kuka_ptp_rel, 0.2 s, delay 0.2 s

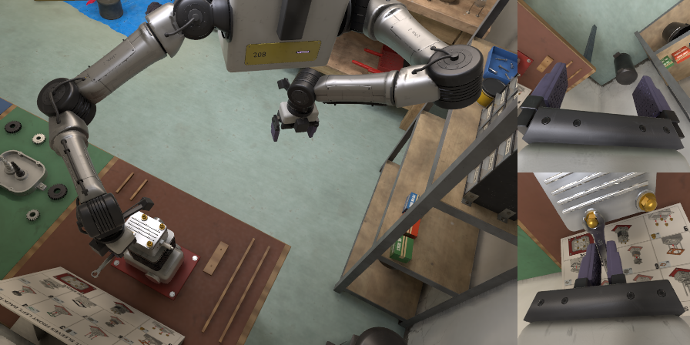R joints 33 62 -34 94 68 -94 64, 483 -481 246, 0 0 -100, 71 70 0, 12. L joints 107 7 -116 138 -96 61 -52, 251 12 319, 0 0 -100, 0 100 0, 94. Torso joints 517. Base. Camera 877 -327 1164, -50 21 -84, 22 97 12

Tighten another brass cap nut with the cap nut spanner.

R: PTP_REL {A1 1.00, A2 -0.59, A3 -0.57, A4 -0.94, A5 -0.25, A6 0.08, A7 -4.35}
R: GRIP(0.0)
L: PTP_REL {A1 0.03, A2 0.03, A3 0.00, A4 -0.07, A5 0.04, A6 0.00, A7 -0.12}
